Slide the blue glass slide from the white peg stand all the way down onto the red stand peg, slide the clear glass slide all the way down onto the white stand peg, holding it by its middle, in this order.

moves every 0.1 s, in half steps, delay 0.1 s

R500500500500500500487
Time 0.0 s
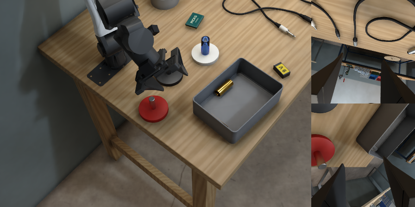C557 R496697397557572460582451529075 L600699512546570445574505567075

R502498507499498502500
R506498515498494503500
R510494533494490508500
R516490555490482513500
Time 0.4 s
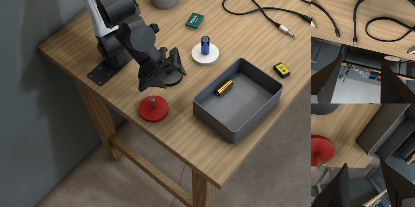C557 R497697399557572460582453532062 L600699512546570445574505567075

R520488573486478515500
R520490586485474516500
R520492593485472514500
R517494596485470514500
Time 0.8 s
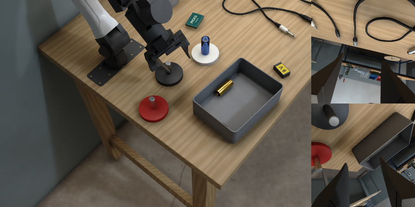C557 R501695413555574462581464546062 L600699512546570445574505567075

R518498599483470512500
R519502597482470511500
R521506591481470508500
R524514584480470510500
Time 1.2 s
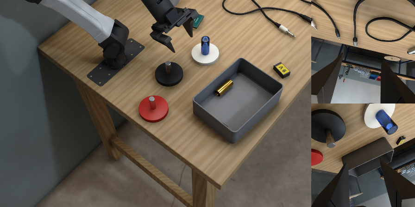C557 R505695431556574464573476564062 L600699512546570445574505567075

R526522572477472507500
R528528562475474506500
R528532546475476503500
R526532532478480503500
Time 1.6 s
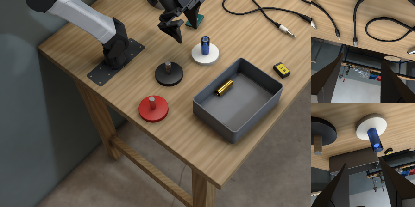C557 R510700445559573464562488578062 L600699512546570445574505567075

R521528521483484502500
R516520512487490500500
R509512504493494500500
R504504501
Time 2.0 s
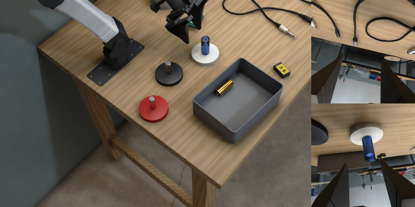C557 R513704449561569463554497584062 L600699512546570445574505567075

hold
hold
R503502500
R511512498
R522522497501500498500
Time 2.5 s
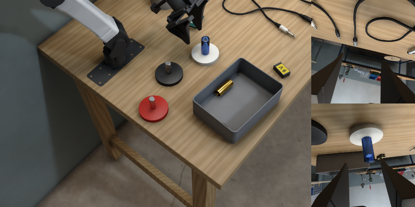C557 R514705449562569463554498584062 L600699512546570445574505567075

R534534495
R538540493504500498490
R534540491
R530534487501500498490
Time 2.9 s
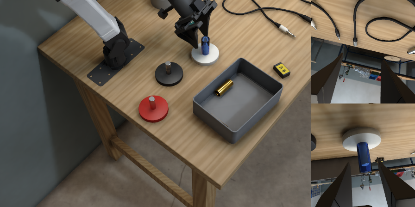C557 R519711447562569464554496584052 L600699512546570445574505567075

R520524487
R513514492
R506508495
hold
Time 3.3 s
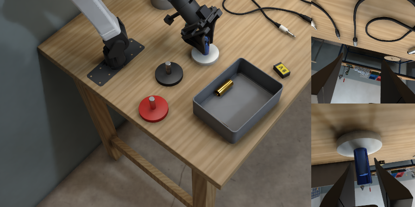C557 R523715445563569463554496584042 L600699512546570445574505567075

hold
R502502501500500500480
hold
hold
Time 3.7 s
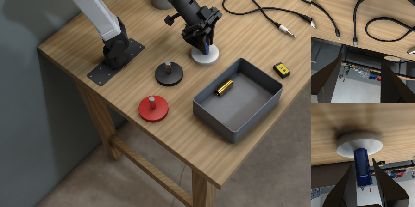C557 R523715445563569463554496584026 L600699512546570445574505567075

R500500500
hold
R500500500500500500497
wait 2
R500490500
R500478500
R498464499
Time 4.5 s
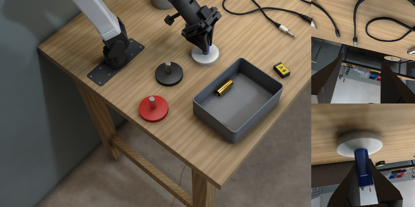C557 R523715445563569463554496584025 L600699512546570445574505567075

R498454499
R498448499
R495446496500502500500
R483450480500510500500
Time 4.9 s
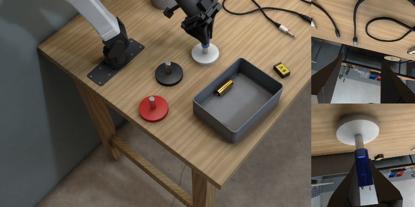C557 R523706445563569463554496584025 L600699512546570445574505567075

R467456460502522501500
R451464435502532501500
R439472418500538500500
R430482410498538499500
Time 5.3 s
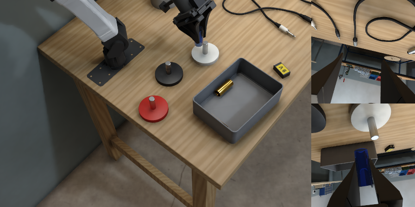C557 R516698437556570455566496575025 L600699512546570445574505567075

R427488404498536499500
R425494403498536499500
R425498403497536500500
R425504403497534500500
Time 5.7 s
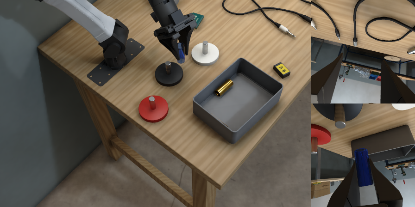C557 R502696418544568442582496557025 L600699512546570445574505567075

R424510405497536500500
R428514413497536500500
R435518423497534500500
R449518439497530500500
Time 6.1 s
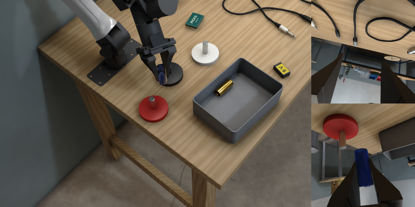C557 R489698401529567432593498538025 L600699512546570445574505567075

R461516453498524499500
R475510471500518500500
R486506482500512500500
R494504491
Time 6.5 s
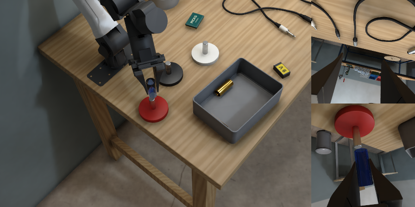C557 R481701393519567428597500525025 L600699512546570445574505567075

hold
hold
hold
R498504496
R496508495498500499500
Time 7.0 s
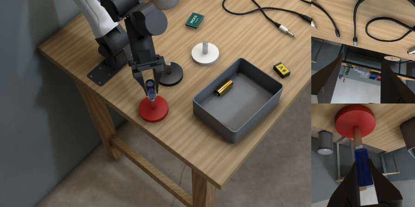C557 R481701392517567428597499523025 L600699512546570445574505567075

R498516496
R500522497
R501532498
R502538497
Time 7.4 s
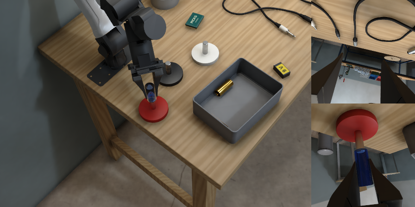C557 R480705392518567428597500523025 L600699512546570445574505567075

R502542497
R504540495
R502534497
R502524497
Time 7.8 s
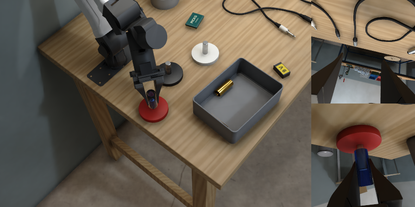C557 R480712392518567428597500523025 L600699512546570445574505567075

R502514497
hold
hold
R500502500500500500518
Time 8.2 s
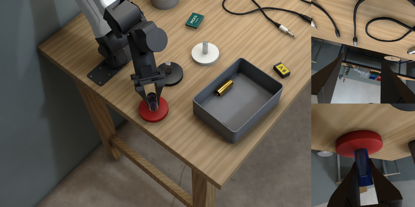C557 R480715391517566427597500523025 L600699512546570445574505567075

hold
hold
hold
hold
hold
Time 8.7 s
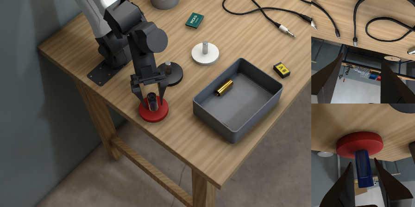C557 R480715391517566427597500523043 L600699512546570445574505567075

R500494507
R498484516
R495468534501500498500
R495452546503498500500
R505438544504492511500
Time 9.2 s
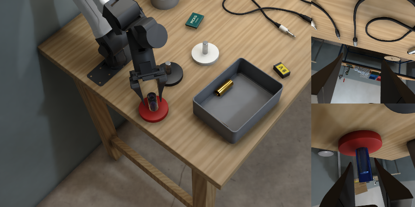C557 R480712394518566427597499523043 L600699512546570445574505567075

R520430530506486522500
R546434512508480529500
R568448496509478532489
R587470478509476532500
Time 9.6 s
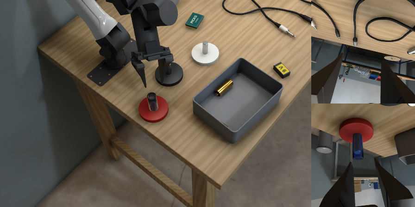C557 R484700400516571431595508530043 L600699512546570445574505567075

R597486468507478530500
R600502461509478532500
R600514461509478532500
R596528463510478533500
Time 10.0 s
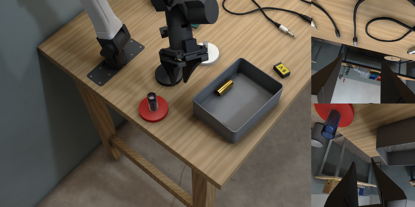C557 R503696395512576437587523544032 L600699512546570445574505567075

R587538468510478533500
R573544473510478530500
R560544480511480526500
R538536489508484519500
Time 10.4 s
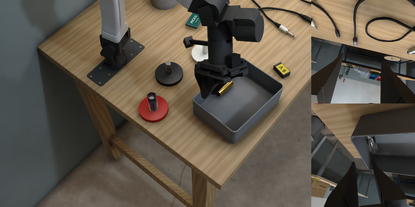C557 R521702387507581442574535558032 L600699512546570445574505567075

R522524494505490514500
R508512499503494510500
R502506501
hold
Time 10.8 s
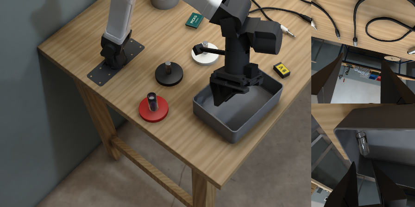C557 R527707386503584446566539564032 L600699512546570445574505567075

hold
R499512492498500499500
R502524481495498496500
R505538471490496493500
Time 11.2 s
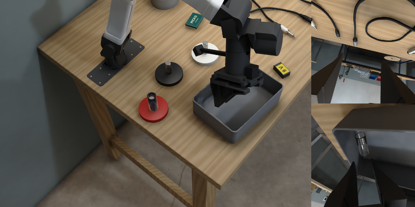C557 R527708385503584445566540564032 L600699512546570445574505567075

R504544465489496492500
R499542472490498493500
R496536482
R496530489
